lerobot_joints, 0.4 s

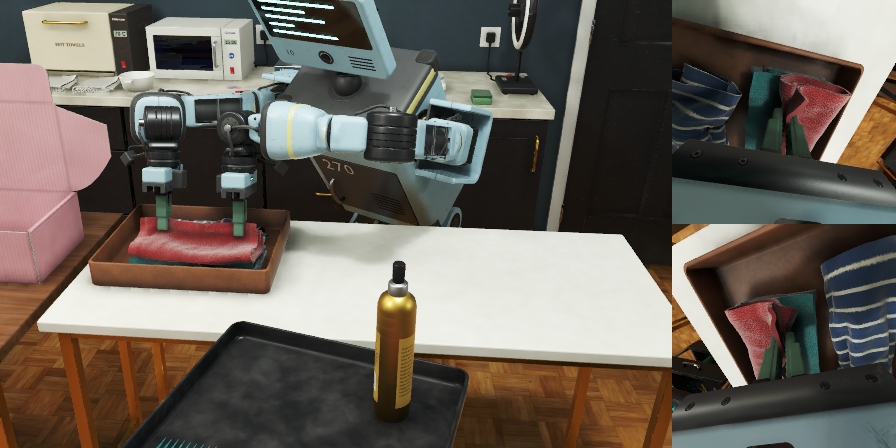R joints 130 30 -81 86 87 -88 -64, 624 -132 886, 21 12 -97, -84 -48 -24, 7. L joints 144 9 -98 88 94 -90 17, 548 11 884, 21 13 -97, 84 49 24, 7. Torso joints 264. Base. Camera 1418 895 1477, -73 -53 -43, -59 80 1
{"right_j1.pos": 129.9, "right_j2.pos": 30.0, "right_j3.pos": -81.2, "right_j4.pos": 86.0, "right_j5.pos": 86.7, "right_j6.pos": -88.3, "right_j7.pos": -63.9, "right_grip.pos": 6, "left_j1.pos": 143.5, "left_j2.pos": 9.5, "left_j3.pos": -97.8, "left_j4.pos": 88.1, "left_j5.pos": 94.3, "left_j6.pos": -90.4, "left_j7.pos": 17.3, "left_grip.pos": 6, "t1.pos": 264.1, "forward.pos": 0.0, "left.pos": 0.0, "turn_left.pos": 0.0}

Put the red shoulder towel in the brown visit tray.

{"right_j1.pos": 129.1, "right_j2.pos": 29.5, "right_j3.pos": -81.9, "right_j4.pos": 85.5, "right_j5.pos": 87.3, "right_j6.pos": -89.8, "right_j7.pos": -63.6, "right_grip.pos": 5, "left_j1.pos": 141.7, "left_j2.pos": 9.8, "left_j3.pos": -97.3, "left_j4.pos": 88.1, "left_j5.pos": 95.1, "left_j6.pos": -89.6, "left_j7.pos": 17.4, "left_grip.pos": 5, "t1.pos": 264.1, "forward.pos": 0.0, "left.pos": 0.0, "turn_left.pos": 0.0}
